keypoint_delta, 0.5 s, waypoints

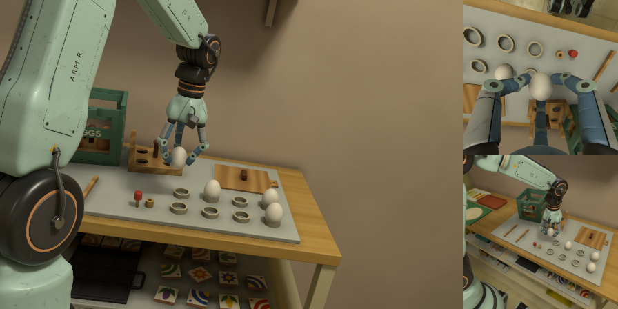R -63 354 885, -4 100 0, -96 -4 29, 37, tips 0 -27 146, 23 13 146, -22 13 146. Base. Camera 488, 6 35 94, 98 -18 0

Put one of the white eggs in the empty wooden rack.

R415497666487500507513501489t500509497i491494496m509495496 B500500500
